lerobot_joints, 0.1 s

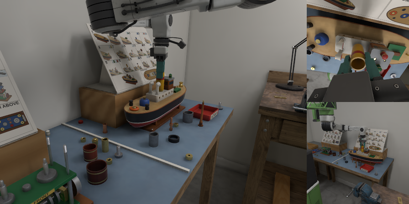R joints -12 78 92 109 -79 -92 -105, 629 -282 204, 0 0 -100, 16 -99 0, 35. Torso joints 559. Base. Camera 389 567 376, 29 -90 -32, -95 -31 3
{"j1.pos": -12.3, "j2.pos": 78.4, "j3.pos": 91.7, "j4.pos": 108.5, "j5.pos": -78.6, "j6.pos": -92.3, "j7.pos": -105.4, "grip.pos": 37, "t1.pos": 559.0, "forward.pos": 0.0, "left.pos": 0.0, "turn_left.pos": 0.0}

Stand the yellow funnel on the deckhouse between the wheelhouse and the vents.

{"j1.pos": -12.3, "j2.pos": 77.9, "j3.pos": 92.3, "j4.pos": 108.3, "j5.pos": -77.9, "j6.pos": -91.9, "j7.pos": -105.3, "grip.pos": 30, "t1.pos": 558.9, "forward.pos": 0.0, "left.pos": 0.0, "turn_left.pos": 0.0}
